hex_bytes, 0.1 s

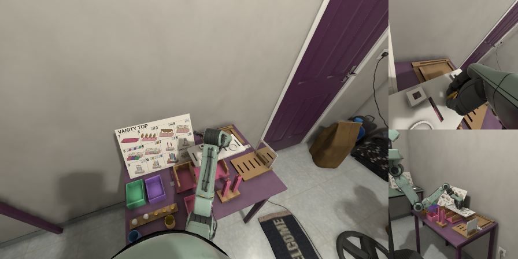R 137 658 540, -2 100 8, 63 -5 77, 5, tips 20 40 148, 32 65 150, 8 63 150, -14 52 67. Base. Head -23 43. Camera 805, 0 69 73, 100 0 0

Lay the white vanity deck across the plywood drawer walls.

82E6D27D27F9825805FFF800800800800800800800800800800800800800800800800800
